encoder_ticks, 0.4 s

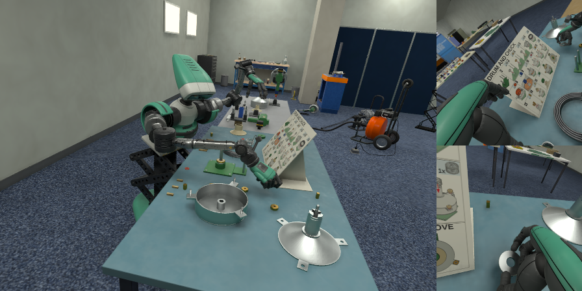R joints 112 39 -87 68 86 -50 41, 773 -167 40, 3 41 -91, 100 -6 1, 24, tips 17 20 107, 17 73 108, 6 44 64, -10 42 57, -22 42 52. L joints 150 84 -68 117 107 -97 30, 417 303 312, 12 -12 -98, -97 20 -14, 96, tips 15 12 123, 21 -106 124, 4 -106 125, -13 -107 122, -28 -104 102. Torso joints 78. Base. Camera 1116 -1122 598, -51 78 -37, 82 57 8
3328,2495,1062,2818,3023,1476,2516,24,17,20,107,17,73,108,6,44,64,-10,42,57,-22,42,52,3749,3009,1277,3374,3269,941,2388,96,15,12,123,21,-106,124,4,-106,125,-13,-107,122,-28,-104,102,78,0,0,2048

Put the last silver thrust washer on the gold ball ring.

3366,2610,1105,3004,3119,1402,2415,9,17,26,105,18,67,106,6,44,64,-10,42,57,-22,42,52,3749,3009,1278,3374,3269,940,2388,96,15,12,123,21,-106,124,4,-106,125,-13,-107,122,-28,-104,102,78,0,0,2048
